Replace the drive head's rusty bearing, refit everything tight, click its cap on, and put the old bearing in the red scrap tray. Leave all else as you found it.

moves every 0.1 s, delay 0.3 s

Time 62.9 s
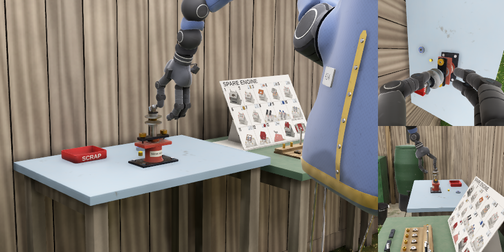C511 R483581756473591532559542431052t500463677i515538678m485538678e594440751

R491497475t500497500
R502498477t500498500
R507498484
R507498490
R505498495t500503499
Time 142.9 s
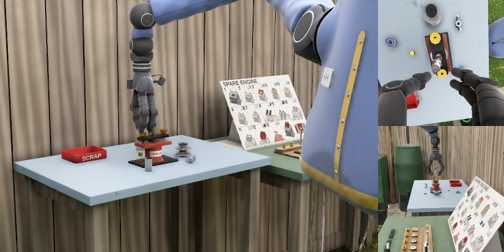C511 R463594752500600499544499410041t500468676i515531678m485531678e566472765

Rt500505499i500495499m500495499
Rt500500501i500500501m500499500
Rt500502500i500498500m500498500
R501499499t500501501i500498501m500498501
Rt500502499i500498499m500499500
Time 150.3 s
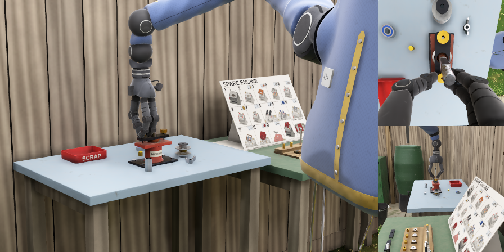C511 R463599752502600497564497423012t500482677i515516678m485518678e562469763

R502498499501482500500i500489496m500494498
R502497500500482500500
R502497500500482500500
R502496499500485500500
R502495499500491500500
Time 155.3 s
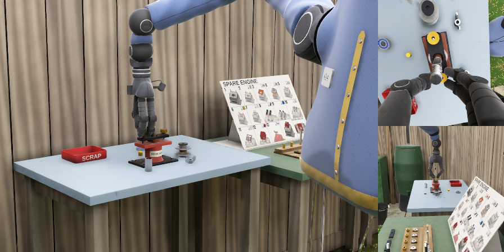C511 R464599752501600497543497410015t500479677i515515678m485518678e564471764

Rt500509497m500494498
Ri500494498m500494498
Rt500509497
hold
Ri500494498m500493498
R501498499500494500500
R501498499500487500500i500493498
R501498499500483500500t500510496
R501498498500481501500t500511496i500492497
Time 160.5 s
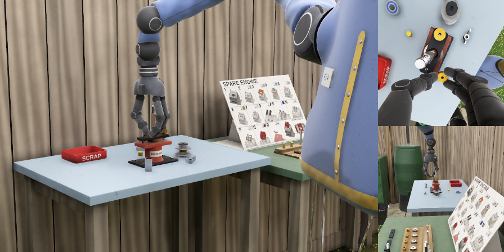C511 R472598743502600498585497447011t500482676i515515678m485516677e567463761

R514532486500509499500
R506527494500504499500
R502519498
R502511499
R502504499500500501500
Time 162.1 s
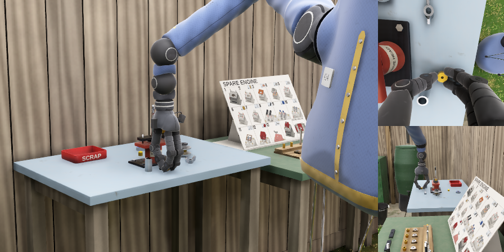C511 R483622730502600497565497424011t500482676i515515678m485516677e565473765

Rt500505498i500494498m500497499
Rt500501500i500499500m500499500
Rt500499500i500502500m500502500
Rt500497500i500503500m500503500
Rt500496500i500504500m500504500
Rt500494500i500507500m500507500
Rt500493500
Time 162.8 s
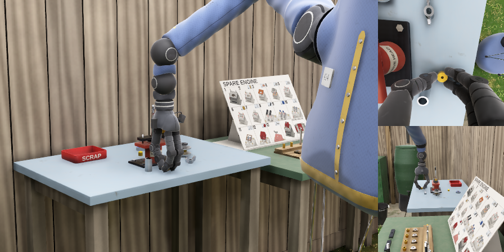C511 R483622730502600497565497424014t500481677i515517678m485517678e565473765

Rt500494500
Rt500496500
Rt500499500
R501491499
R502479500500501500500t500501500
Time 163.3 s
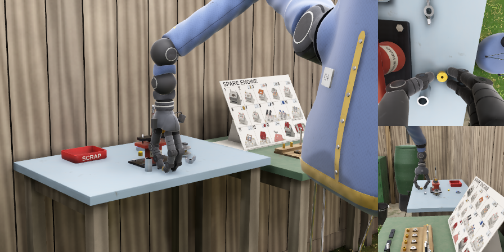C511 R483622730502600497565497424029t500473677i515524678m485525678e565473765

R505466504500502500500t500502500
R509458511500503500500
R512456519500505500500
R513461528500507500500
R510469536500508499500
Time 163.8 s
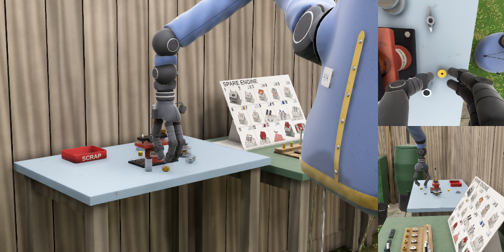C511 R484612732501600497563497423029t500473677i515524678m485525678e569468763

R504476542499509499500
R497481545500509500500
R489484546500509500500
R483489539500507500500
R481495529501505500500
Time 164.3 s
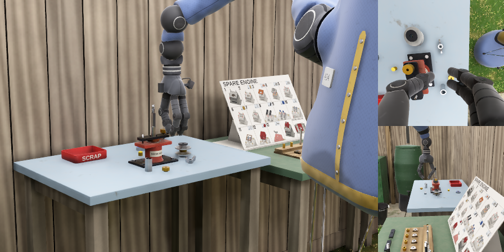C511 R488595750501600496552496414028t500474677i515524678m485525678e581453758

R485502518501503500500
R493511507
R499516501
R502513499
R502507499
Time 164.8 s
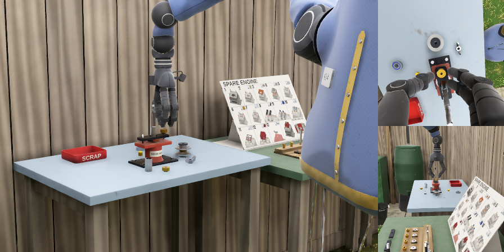C511 R480593767501600496543495410028t500474677i515524678m485525678e577454759

R501503499
hold
R501500499
R501499499
hold
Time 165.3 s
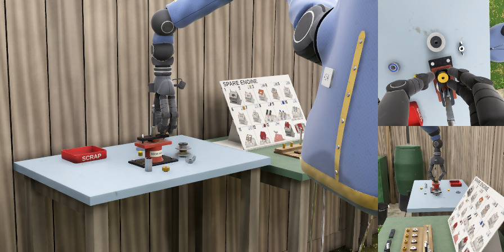C511 R480599767501600496543496410028t500474677i515524678m485525678e575457760

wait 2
R502498498501500500500t500504500i500495500m500497500
Rt500505500m500496500
Rt500505500i500494500
Rt500505500i500494500m500496500
Rt500505500i500494500m500496500
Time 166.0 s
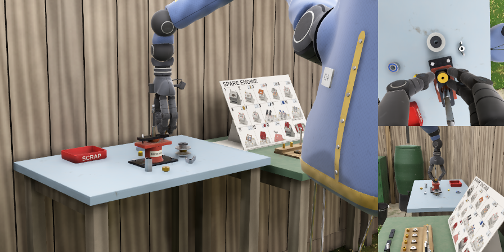C511 R480599767501600497543497410025t500476677i515523678m485524678e575457760

Rt500500501i500499499m500496500
Rt500501499i500498499m500501500
Rt500505498i500495498m500498499
Rt500510496i500492498m500495498
Rt500511496i500491497m500493497
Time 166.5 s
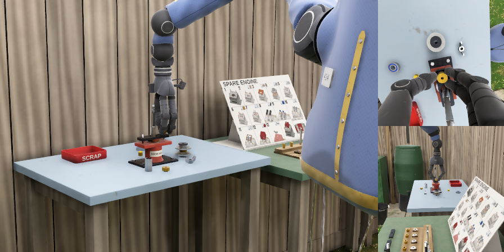C511 R480599767501600497543497410016t500480677i515518678m485519678e575457760

Rm500492497
hold
hold
R501498499500493500500t500507497i500495498m500494498e497505502
R501498499500486500500
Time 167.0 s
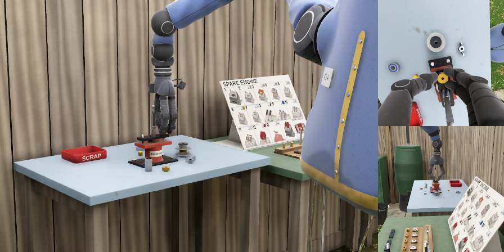C511 R480599767501600497543497410013t500482676i515515678m485519677e575457760

R500498499500483500500
R500498499500482500500
R501498498500482500500t500508497
R501498498500483500500t500509497i500494498m500493498
R501497499500483500500t500510497i500493498m500492498
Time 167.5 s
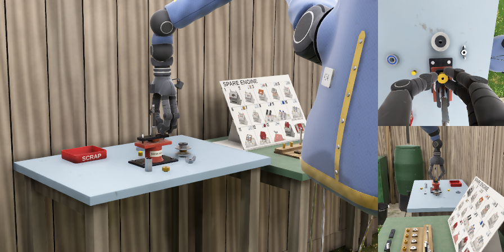C511 R480599767502600497560497420013t500482676i515515678m485519677e574457760

R501497499500484501500t500511496
R501497499500490501500
R502497499t500509497i500494498m500493498
R502496499t500507497i500495498m500494498
R501495499500500500500t500508497
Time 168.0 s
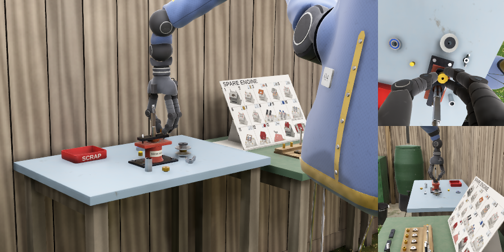C511 R480599767502600498582497442012t500482676i515515678m485519678e572454758

R501494499
R501492499
R503485497500501500500
R505479494500503500500
R513478485500510500500
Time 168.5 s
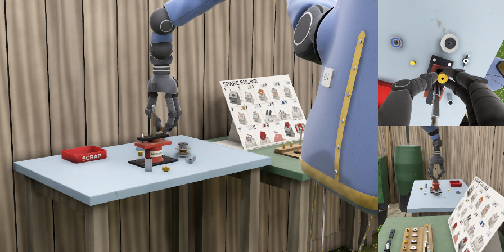C511 R480597766502600498582497443013t500482676i515515678m485519678e572453757

R521482477500517500500
R526497470500524500500
R527513468500528500500t500509496i500494498m500493497
R525529470499529500500t500510496i500493498m500492497
R521537474499528500500t500511496m500491497
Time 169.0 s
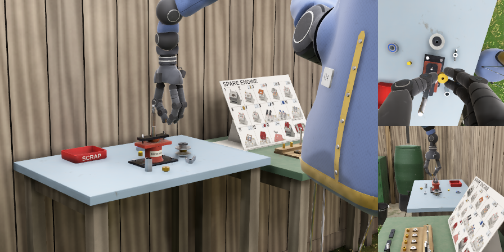C511 R486589759502600498570497429013t500482676i515515678m485519678e580447755

R518543479499525499500
R514544484499520499500i500493497
R509540489500513500500
R505534493500507501500
R503523497
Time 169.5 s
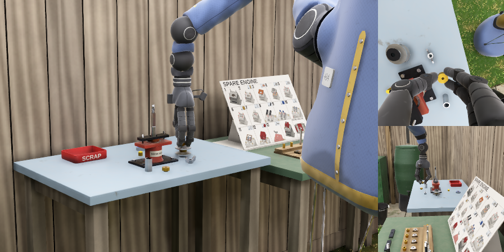C511 R497608745501600497527496404012t500483676i515515678m485519678e585456760

R502513499
hold
R501499499t500507498i500496499m500493498
hold
hold
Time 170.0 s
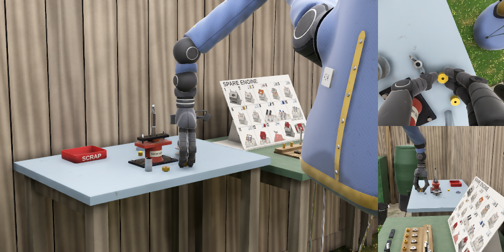C511 R499622743500600496518496402012t500482676i515515678m485519678e581464763

Rt500505498i500497499m500495498
Rt500502499i500499499m500498499
Rt500499500i500501500m500501500
Rt500498500i500502500m500502500
Rt500497500i500503500m500503500
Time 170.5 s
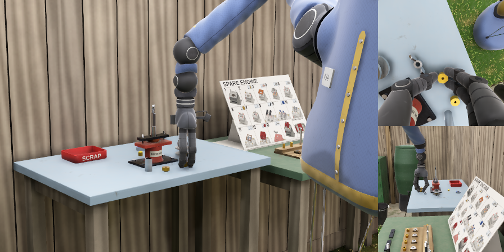C511 R499622743500600496518496402013t500482677i515516678m485519678e580464763

Rt500496500i500504500m500504500
Rt500494500i500507500m500506500
Rm500502500
hold
Rt500499500
